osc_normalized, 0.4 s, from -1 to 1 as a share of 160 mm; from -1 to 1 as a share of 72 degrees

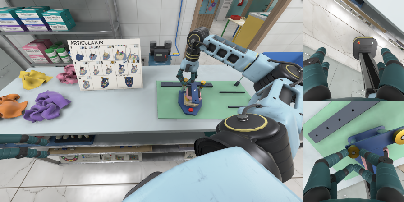R 406 -455 128, 0 0 -100, -89 -45 1, 19, tips 18 -17 130, 19 18 131, -19 5 127, -19 -5 127. L 350 216 214, 0 0 -100, 0 -100 0, 112, tips 19 66 131, 19 -66 131, -19 -66 131, -19 66 131. Base. Head -33 50. Camera 118 -43 513, 54 -35 -76, -55 -84 0

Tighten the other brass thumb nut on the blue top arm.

[0.027, 0.012, 0.000, 0.000, 0.001, -0.195, 0.92, 0.000, 0.000, 0.000, 0.000, 0.000, 0.000, 0.000, 0.000, 0.000, 0.000, 0.000, 0.000, 0.000, 0.000, 0.000, 0.000, 0.000, 0.000, -1.00, 0.000, 0.000, 0.000, 0.000, 0.000, 0.000, 0.000, 0.000, 0.000, 0.000, 0.000, 0.000, 0.000, 0.000, 0.000, 0.000, 0.000]
